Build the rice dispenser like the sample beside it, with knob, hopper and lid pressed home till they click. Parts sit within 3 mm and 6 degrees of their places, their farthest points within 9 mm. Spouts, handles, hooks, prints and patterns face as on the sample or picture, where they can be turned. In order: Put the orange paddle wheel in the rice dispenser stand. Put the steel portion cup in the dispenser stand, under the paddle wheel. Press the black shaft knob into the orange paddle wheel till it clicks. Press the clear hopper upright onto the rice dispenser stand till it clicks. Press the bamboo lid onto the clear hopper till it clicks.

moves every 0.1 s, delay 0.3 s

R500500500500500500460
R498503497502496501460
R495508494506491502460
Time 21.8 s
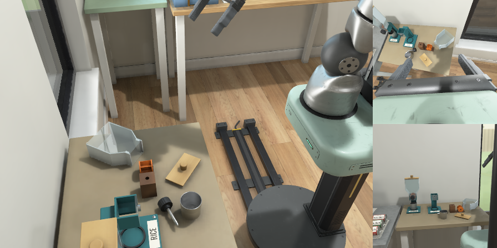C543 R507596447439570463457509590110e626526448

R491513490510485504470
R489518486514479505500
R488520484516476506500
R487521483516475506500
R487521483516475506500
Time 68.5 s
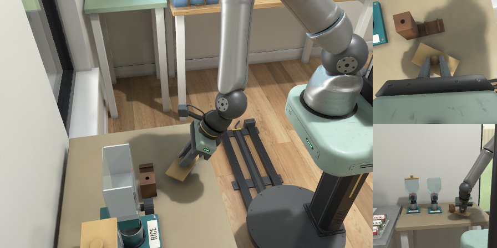C543 R494671404449586497494500600019e541546454

R497457470500489500500e528482496
R497457471500489500500
R497459471500489500500
R496459471500488500500
R495459470500488499500
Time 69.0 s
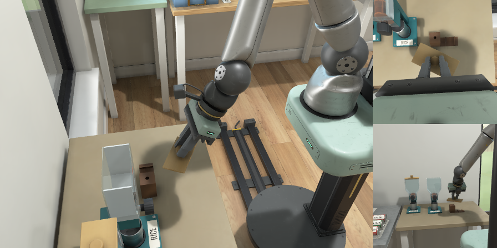C543 R492647389450586487475500597019e558534451

R493459469500488500500e494504512
R491461469500488500500
R489462469500488500500
R483466468499488500500
R477472467499489500500
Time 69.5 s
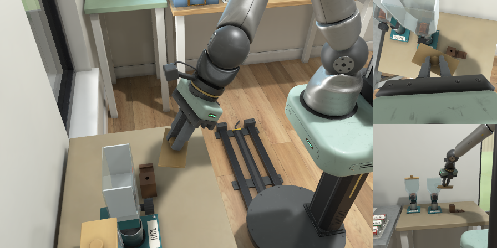C543 R489624372455586477454499589019e558535456

R470482470500490500500
R468492474500492500500
R474502484500496501500
R484507494500499501500
R493504498
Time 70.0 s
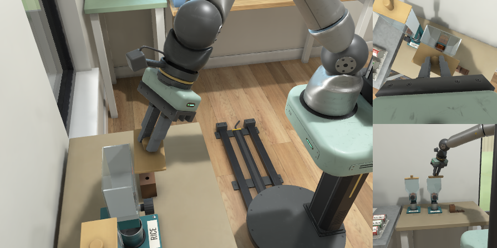C543 R475611355461586468437500578019e541546453

hold
R500501500
hold
hold
hold
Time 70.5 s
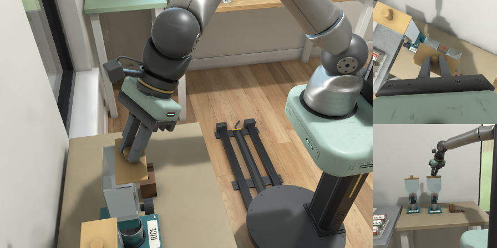C543 R471613353461586468436500577019e538549451

R493500501501499499500
R486500501501499497500
R485501499501500496500
R488502498502500498500
R493503498
R496503499
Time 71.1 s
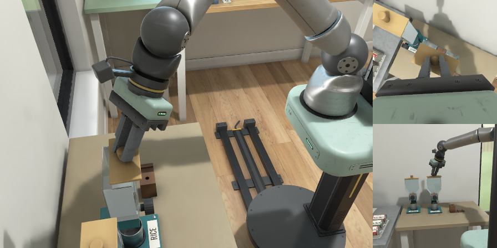C543 R466613354464588469436501576019e534553449

R498502498500500500500
R497501496
R498501498499500501500
R500502500497500503500
R501503501497500504500
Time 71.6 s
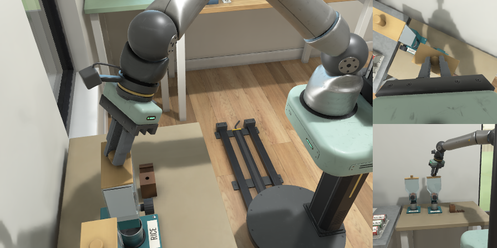C543 R464615352465589470435500576019e532555447

R502504502498500503500
R501507501
R500510501
R500514500
R500518500
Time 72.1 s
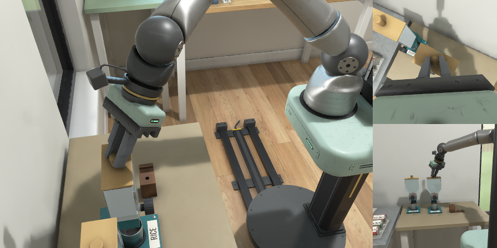C543 R464616352460585466435500576019e533553449

hold
R500517500
hold
hold
R500509501
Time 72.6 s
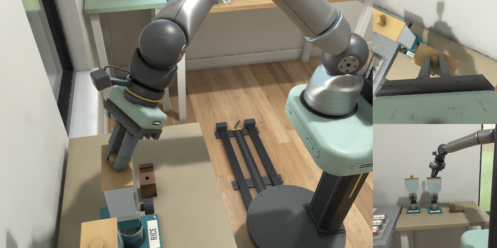C543 R464617352459584465435500576019e533553449

R501503501
R501501501
R501501500501500499519
hold
R501501499
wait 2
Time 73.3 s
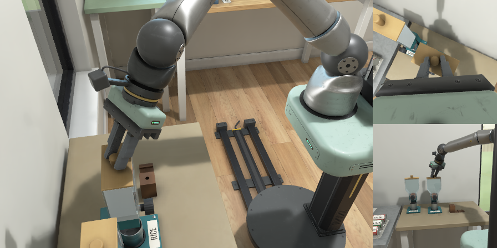C543 R464617353460585466436500576038e533553449

hold
R503489502
R507477504500500499540
R518470507500500500540
R528471508500500500540
R535478508500500500512
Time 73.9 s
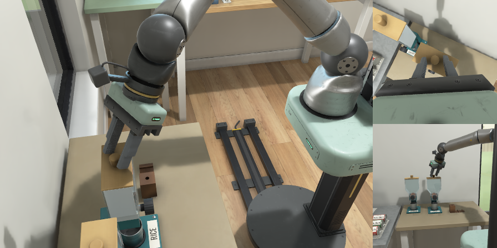C543 R466612354461586466435500576038e535551450

R535488507
R525495504
R514497502
R506499501
hold
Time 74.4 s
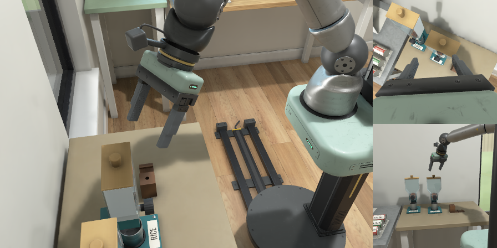C543 R482602357460585466435500576080e548541456

hold
hold
hold
hold
hold
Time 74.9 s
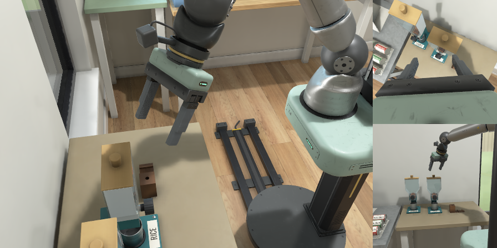C543 R484602358460585466435500576080e549540456

hold
hold
hold
hold
hold
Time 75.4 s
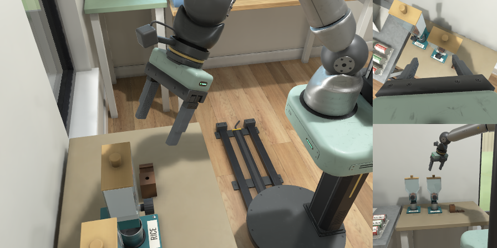C543 R484602358461585466435500576080e549540456

hold
hold
hold
hold
hold
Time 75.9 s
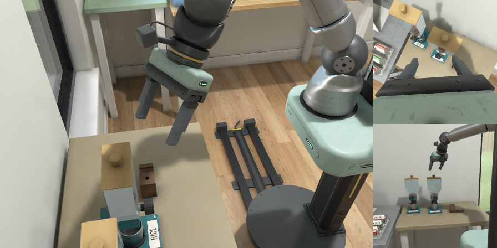C543 R484602358461585466435500576080e549540456

done
